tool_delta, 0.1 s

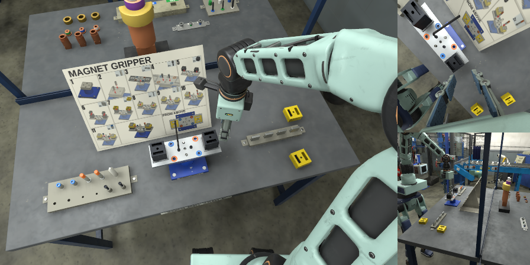R 76 650 350, -1 100 0, 15 0 99, 47. Base. Camera 824, 0 89 46, 100 0 0

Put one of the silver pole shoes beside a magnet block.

R462519520500500545498 B500500500
